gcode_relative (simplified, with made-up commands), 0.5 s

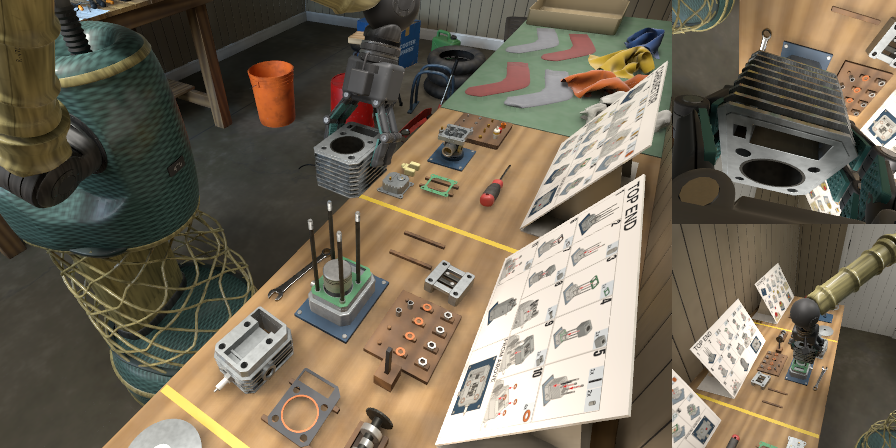R 690 -86 270, -12 -40 -91, 96 -29 0, 87. Base. Camera 877 -678 655, -27 70 -66, 94 33 -4

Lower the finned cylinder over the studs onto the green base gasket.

G91 G1 X5.7 Y-88.4 Z14.3 A0.3 B0.1 C2.2 S73.2
